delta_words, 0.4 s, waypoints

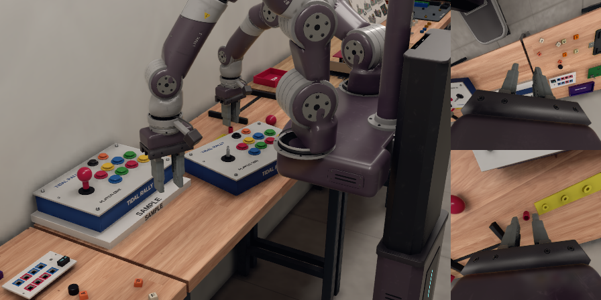R 11 849 1927, 0 100 0, -70 0 -71, 28. L -120 643 1150, 0 100 0, -87 0 -50, 32. Base. Camera 893, 0 44 90, 100 1 0

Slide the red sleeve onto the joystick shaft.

R left 1 down 27 near 2 L right 0 B500500500
